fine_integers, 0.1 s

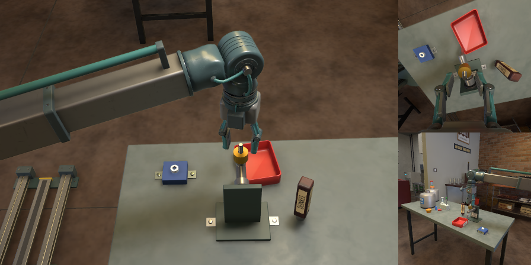R 679 585 178, 0 0 -100, 97 23 0, 47. Base. Camera 973 -19 919, -38 58 -72, 87 49 -7
67903,58492,17828,19474,24644,26,4704,0,0,0

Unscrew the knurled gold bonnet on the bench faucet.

67903,58492,16028,25668,18096,22,4707,11,-22,-1
